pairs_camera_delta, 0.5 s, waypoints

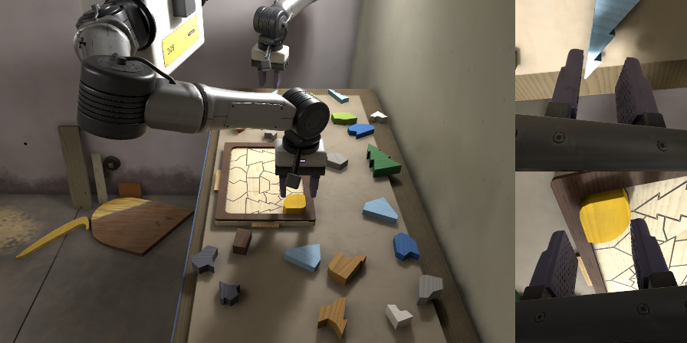R 82 32 899, 1 80 60, -100 -1 2, 49. L 35 -262 1283, 0 79 61, -95 -19 25, 32. Base. Camera 653, 0 -79 -61

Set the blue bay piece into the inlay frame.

R: position x=+176 y=+49 z=-61 rotation rx=+0.4 ry=+3.9 rz=+2.9 | L: position x=+0 y=+0 z=+0 | base forward=+0 left=+0 turn_left=+0.0
